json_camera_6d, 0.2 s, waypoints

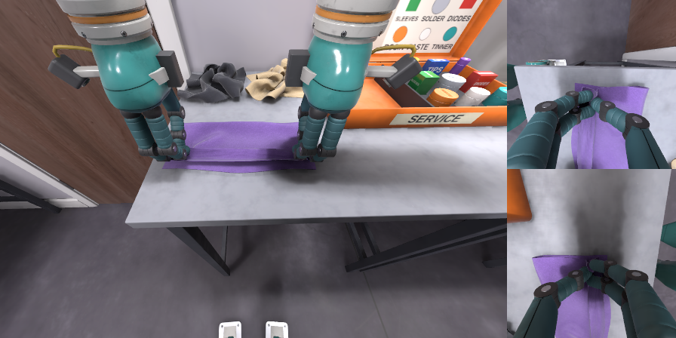R 80 -32 267, 0 61 79, -1 79 -61, 0, tips 0 -8 145, 12 5 143, -12 0 140. L -121 -33 270, 0 62 79, 1 -79 62, 0, tips 0 8 144, 12 -6 144, -12 -2 141. Base. Head 0 52. Camera 213, 0 -61 -79
{"right": {"position": [0.080, -0.032, 0.267], "rotation": [1.000, 0.007, -0.002, -0.007, 0.793, -0.609], "gripper": 0.000, "thumb": [0.000, -0.008, 0.145], "index": [0.012, 0.005, 0.143], "middle": [-0.012, 0.000, 0.140]}, "left": {"position": [-0.121, -0.033, 0.270], "rotation": [-1.000, -0.003, 0.005, 0.006, -0.788, 0.616], "gripper": 0.000, "thumb": [0.000, 0.008, 0.144], "index": [0.012, -0.006, 0.144], "middle": [-0.012, -0.002, 0.141]}, "base": [0.000, 0.000, 0.000], "head": [-0.001, 0.909]}

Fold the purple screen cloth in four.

{"right": {"position": [0.080, -0.030, 0.266], "rotation": [1.000, 0.007, -0.001, -0.007, 0.795, -0.606], "gripper": 0.036, "thumb": [0.000, -0.028, 0.145], "index": [0.012, 0.028, 0.147], "middle": [-0.012, 0.023, 0.146]}, "left": {"position": [-0.121, -0.030, 0.268], "rotation": [-1.000, -0.003, 0.005, 0.006, -0.791, 0.612], "gripper": 0.039, "thumb": [0.000, 0.028, 0.145], "index": [0.012, -0.028, 0.147], "middle": [-0.012, -0.027, 0.147]}, "base": [0.000, 0.000, 0.000], "head": [-0.011, 0.902]}
